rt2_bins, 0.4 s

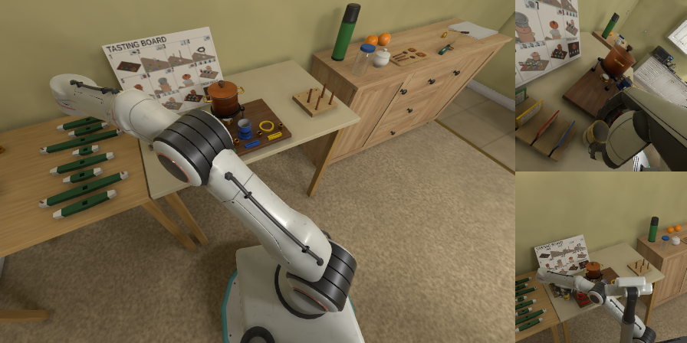R 582 393 54, 0 1 -100, 29 -96 -1, 43, tips 21 33 177, 34 97 178, 9 98 177, -14 58 84, -30 58 76. Base. Camera 13 146 614, 57 -10 -82, -17 -99 0

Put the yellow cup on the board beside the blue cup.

0 129 127 161 128 128 128 202 128 128 128 128 128 128 128 128 128 128 129 125 127 129 125 128 128 128
